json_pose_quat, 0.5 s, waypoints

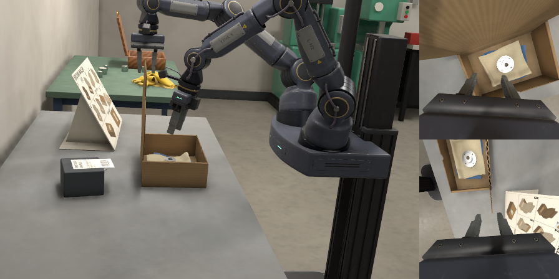R 628 -126 1095, -1 2 -100, 100 1 -1, 36. L 538 137 964, 24 -5 -97, -41 -91 -5, 55. Base. Camera 661 1673 1392, -14 -95 -28, -99 13 8
{"right": {"position": [0.628, -0.126, 1.095], "rotation": [0.011, -0.704, -0.710, -0.007], "gripper": 0.036}, "left": {"position": [0.538, 0.137, 0.964], "rotation": [0.001, 0.970, -0.209, 0.123], "gripper": 0.055}, "base": [0.000, 0.000, 0.000]}

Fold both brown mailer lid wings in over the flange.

{"right": {"position": [0.636, -0.123, 1.097], "rotation": [0.006, -0.704, -0.710, -0.007]}, "left": {"position": [0.540, 0.236, 1.047], "rotation": [0.002, 0.859, -0.509, 0.059]}}
